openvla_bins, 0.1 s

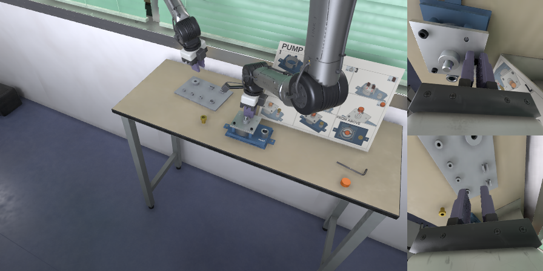R -23 -283 1160, 19 54 82, 63 -71 31, 20. L 174 -88 1082, 0 69 72, 47 -64 61, 9. Base. Camera 798, 0 -69 -73

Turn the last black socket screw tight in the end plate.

128 128 128 128 128 128 55 128 128 128 128 143 144 1 128 128 128
